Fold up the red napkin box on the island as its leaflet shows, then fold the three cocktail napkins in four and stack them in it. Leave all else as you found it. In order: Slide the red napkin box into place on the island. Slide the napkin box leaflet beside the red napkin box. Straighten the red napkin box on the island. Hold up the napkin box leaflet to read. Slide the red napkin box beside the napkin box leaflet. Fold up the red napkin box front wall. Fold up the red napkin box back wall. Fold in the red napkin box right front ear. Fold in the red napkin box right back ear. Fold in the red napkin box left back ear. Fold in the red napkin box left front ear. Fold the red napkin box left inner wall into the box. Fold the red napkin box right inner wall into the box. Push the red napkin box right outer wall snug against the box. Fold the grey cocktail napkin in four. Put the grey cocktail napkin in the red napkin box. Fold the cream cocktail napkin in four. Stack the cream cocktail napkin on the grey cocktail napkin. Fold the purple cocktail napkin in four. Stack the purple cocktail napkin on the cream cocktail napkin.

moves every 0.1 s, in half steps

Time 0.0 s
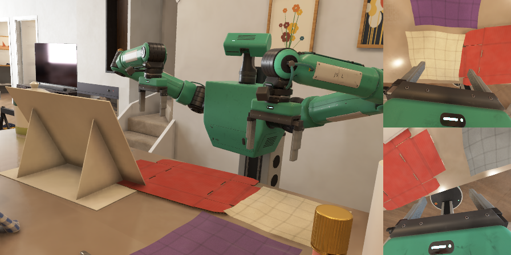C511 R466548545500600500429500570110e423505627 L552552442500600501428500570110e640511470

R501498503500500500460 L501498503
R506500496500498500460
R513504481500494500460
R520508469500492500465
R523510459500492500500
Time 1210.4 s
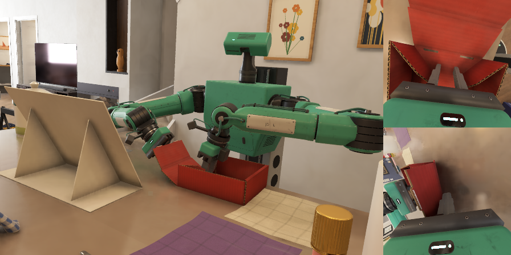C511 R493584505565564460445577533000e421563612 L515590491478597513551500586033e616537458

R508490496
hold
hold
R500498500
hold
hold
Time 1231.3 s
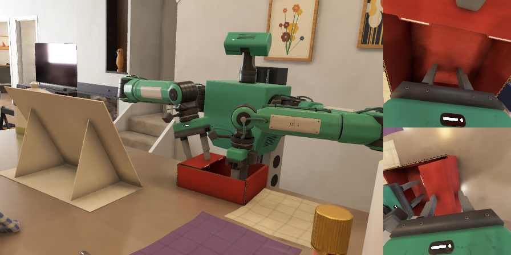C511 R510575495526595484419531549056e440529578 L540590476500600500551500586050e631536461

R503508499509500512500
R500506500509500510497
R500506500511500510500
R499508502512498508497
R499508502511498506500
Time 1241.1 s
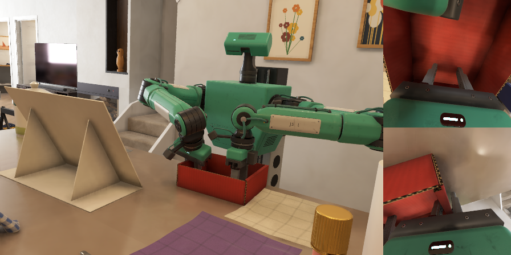C511 R507588501509588547417481552020e464529559 L540590476500600500551500586050e631536461

R498522506
R498524506
hold
hold
L502524501
hold
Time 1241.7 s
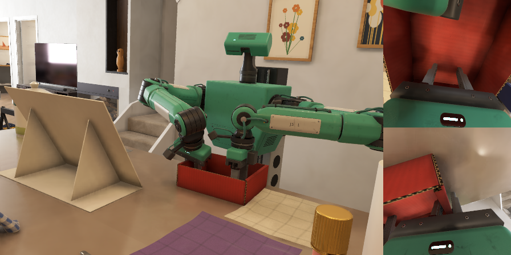C511 R507588501509588547417481552020e464530559 L540590476500600500551500586050e631536461

hold
R500502506504498501510
R501482504502498501503
R502472505496496501500
R502474501489496502500
R499478497482496504500
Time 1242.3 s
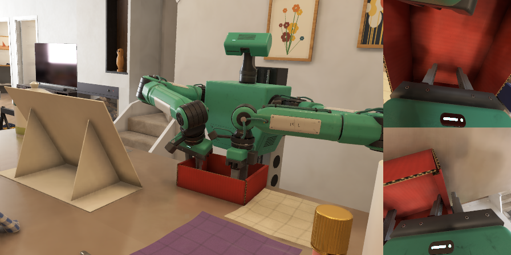C511 R507584501507590543416483551023e462526561 L540590476500600500551500586050e631537461

R498482493475496506500 L502520501
R496484492468498506500 L500508500501500498500
R496486492465498502497 L500494500
R496488492463498502500 L500482500
R498490495463498502497 L501470503500500500496
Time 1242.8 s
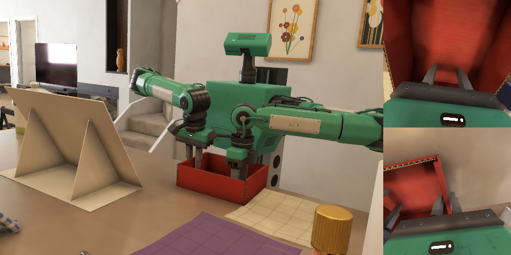C511 R506580498503599516415494552020e454519568 L540589475501600501551499586050e631536461

R501492498471498503500 L501458504
R500496500483500505496 L499448504500500500496
R499500502492500504500 L499442502
R499500502497500501497 L500440500500500500496
L499440502e491474501
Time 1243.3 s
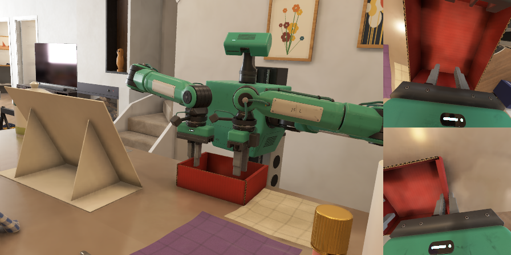C511 R506579498500600501415500552010e451516572 L540575475501600501551499586038e630532462

R501500503500500500497 L499446504500500500496
L501458504
L501472504500500500496
L499486502
L499494502
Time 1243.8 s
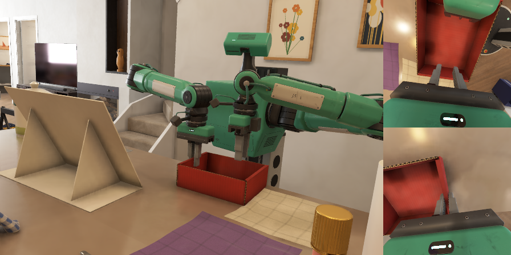C511 R506579498500600501415500552009e451516572 L539566475501600501551499586030e629528462

hold
hold
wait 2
R496500505 L497498508498490499500
R490500509 L493498513498478499500
R483500513500502500500e490496509 L492496516500474500500
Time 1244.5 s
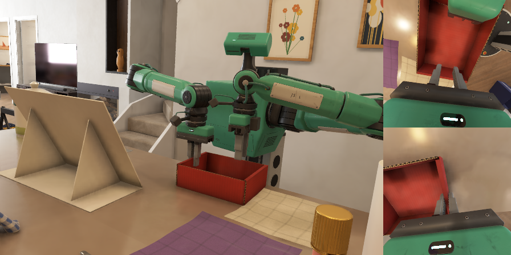C511 R506579498500600501415500552009e450516572 L539565476501600501545499590030e628528462

R477500517 L489496519500474500500
R471500522 L488496521500474500500
R466500524 L490498522500474500500
R461500526500502500500 L490496522498474499500
R456500529 L489496524498474499500
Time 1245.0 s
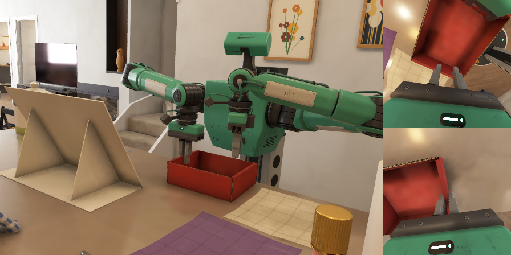C511 R498579503500600501415500553009e444515578 L536565481501600501522499598030e624526461

R453500530500502500500 L487498525500474500500
R453500532500502500500 L487498525500474500500
R454500533500502500500 L489498526500474500500
R454500533500502500500 L488498528500474500500e481484500
R455500531500502500500 L487500525499474502500e478486501
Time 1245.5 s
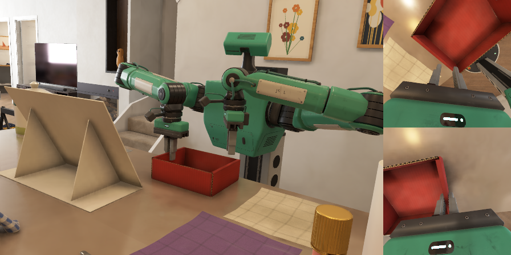C511 R485579511501600501416500555009e435516588 L533565487501600501497499600030e620523460

R455500531500502500500 L487500525499474502500
R458500528500502500500 L489500524500474500500
R462500524e484498528 L490500522500474500500
R469500521500502500500 L491500520498474499500
R475500517 L491500518498474499500
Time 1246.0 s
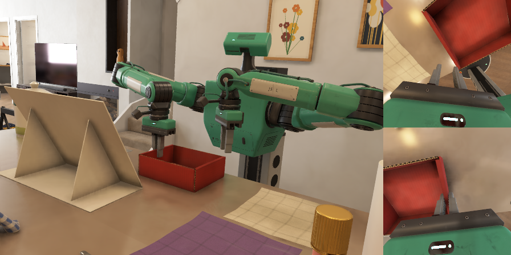C511 R475579517501600501417500556009e429516597 L530565492501600500473500596030e615521460

R483500513 L491500518500474500500
R488500510 L495502515499476502500
L497500509499484502500
L501498504500494500500
hold
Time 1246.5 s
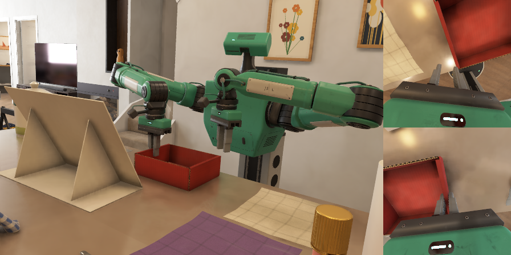C511 R472579519501600501417500556009e428516600 L528566495501600500457501590030e613520460

hold
R501500503500500500511 L495498507500498500497
R501500503502500501519 L492498512499494502497
R501498503 L491498514499490502500
R499492502 L491498514500490500500
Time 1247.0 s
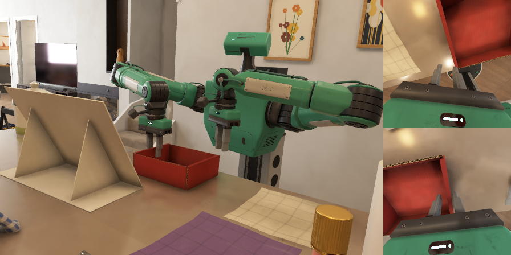C511 R472579519500600502417499556028e428516599 L527565497500600500453500588027e612520460

R499486502 L490498516500492500500
R499478502 L490498517500492500500
R502474501 L489498519500490500500
R500470500497502501500 L489498519500490500500
R499466497497508501500 L489498519500490500500e480488501
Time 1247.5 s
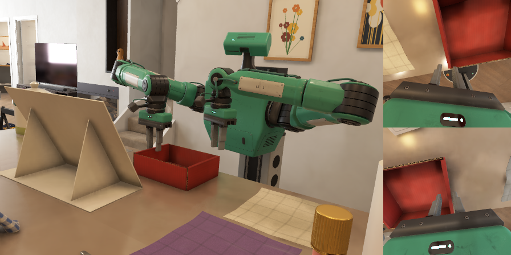C511 R472573518500600501418499557028e429513600 L524565501500600500445500584027e607519460

R498464495500514500500 L486498521500490500500
R495466490500512500500 L486498521500490500500
R493470485500508500500 L487500519500492500500
R489476477500506500500 L487498519500492500500
R489482471498506499500 L489498519500490500500
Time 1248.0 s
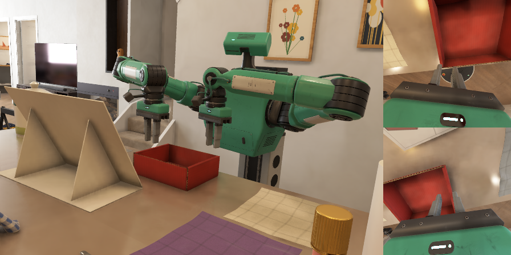C511 R470566513500600501424499564028e431510598 L520565505501600500438500579027e601516461

R490490469497506501500 L489498519499490502500
R492494469499506502500 L490498517499490502500
R493498472500506500500 L490498516500492500500
R494500475500506500500 L491498514500492500500
R495500477497506501500 L491498514500490500500
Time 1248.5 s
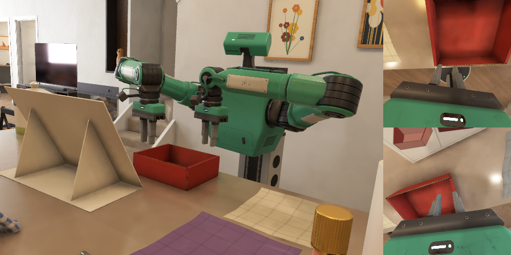C511 R468565505500600501427499569028e435510592 L517565509500600500432500573027e596514461

R496500482497506501500 L493498513500490500500
hold
R500498500500502500500
hold
hold
hold
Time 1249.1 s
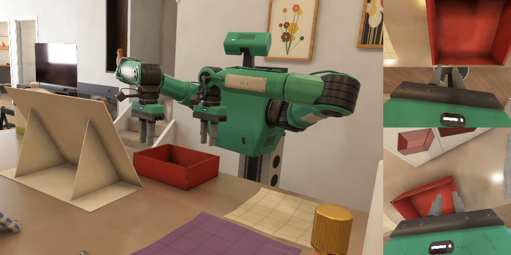C511 R467565503500600500429500571028e436511590 L517565510500600500429500571027e595514461

hold
hold
R501498504
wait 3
B500498500
B501492501
B502483503
B503473505
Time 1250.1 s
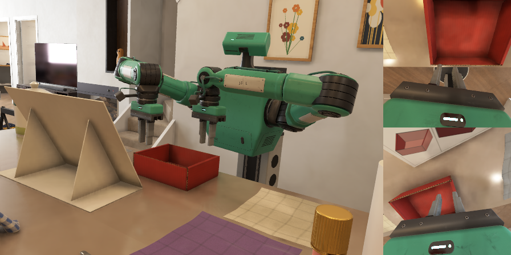C511 R466565504499600500429499570028e433511592 L515565511500600500429500570027e593514464

L495498507 B505464506
B506456507
B506450508
B507442510
B508437511
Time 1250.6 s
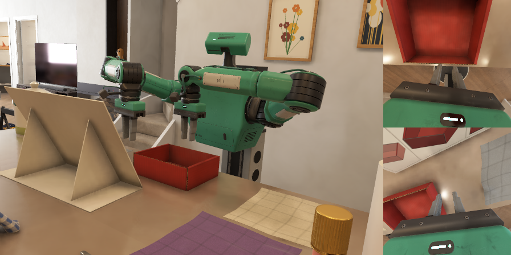C511 R449565516499600500427499568028e414511603 L498565525500600500427500568027e577514479

B508435511
B509433510
B509430511
B509429512
B509431511
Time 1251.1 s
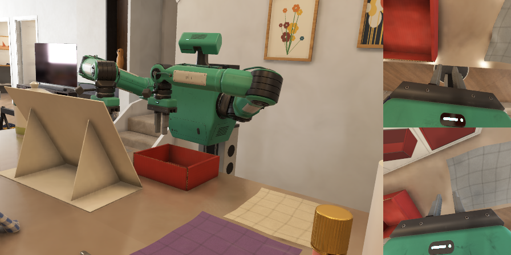C511 R423565533500600500424500565028e386511618 L472565544500600500424500565027e554514501

B509433511
B508438510
B507442510
B506449508
B505455507
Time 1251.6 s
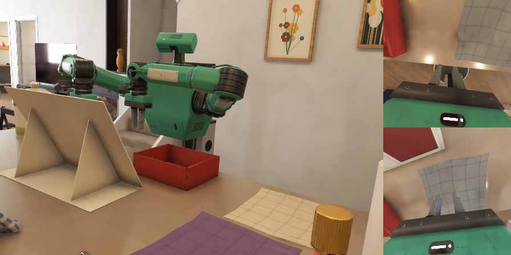C511 R400565548500600500422500562028e359511631 L448565560500600500422500562027e532514521

B504464506
B504472505
B503482503
B501491501
hold
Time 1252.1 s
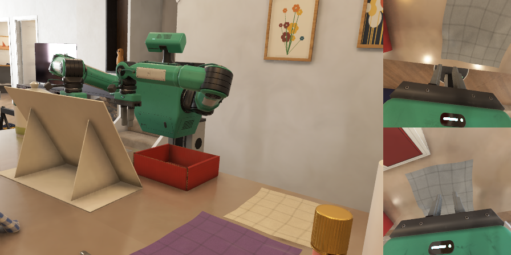C511 R390565553500600500421500561028e349511636 L438565566501600500421501561027e523514528

hold
hold
hold
hold
hold
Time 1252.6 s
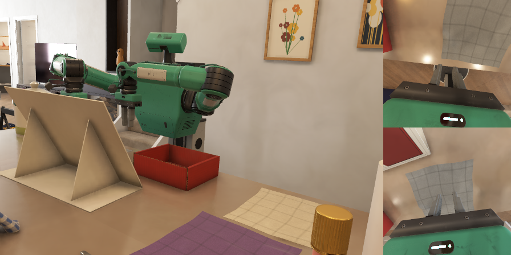C511 R391565553500600500421500561028e349511636 L439565566500600500421500561027e523514528

hold
R494498504500514500500 L496498494500514500500
R487498506500528500500 L488498485500528500500
R483498507500536500500 L485498478500536500500
R482498508500536500500 L483500477500536500500
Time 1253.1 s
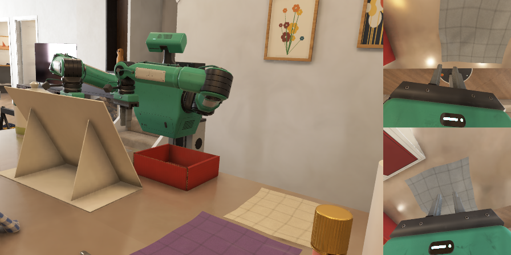C511 R389565554500600501432499574028e348510637 L437565563500600500432500574027e522516527

R480498508498534499500 L482500474500534500500
R478498509498534499500 L480498472498534499500
R476500508500534500500 L478498467498534499500
R476500508500534500500 L476500466500534500500
R474500508500534500500 L476502466500534500500e486510497
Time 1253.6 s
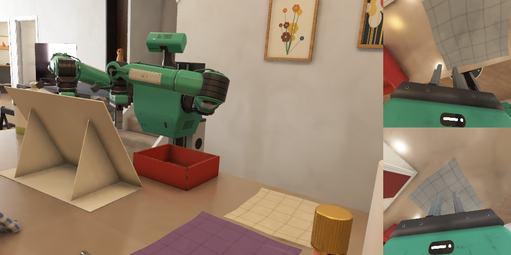C511 R383566555500600500459500591028e346510640 L432566554500600500459500591027e519519527

R473502510500536500500 L475502463500534500500e484506498
R473502510500534500500 L473502463497534501500
R473502510500534500500 L473504463497534501500
R471504509500534500500e494496511 L473504463500534500500
R471506509500534500500 L472506460500536500500
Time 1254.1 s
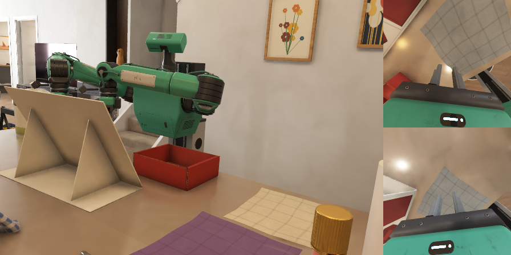C511 R375567557500600501490499600028e343509644 L424567544500600500490500600027e515521526

R473508505498534499500 L471506462500536500500
R475510506497536501500 L473508463500534500500
R475514506499536502500 L472510465497534501500
R479516505500534500500 L474512465497534501500
R484518503500534500500 L473512467500534500500e474508501
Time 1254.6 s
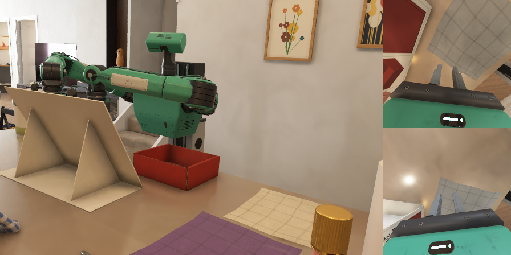C511 R369570558500600500523500597028e341509647 L417570533500600500522500597027e509525526

R487520502500534500500 L475514470500536500500e476506502
R491520501500534500500 L478516473497536501500
R493520502500534500500 L482518474497534501500
R495518502500534500500 L483520481500534500500
R497518503498532499500 L486522485500530500500
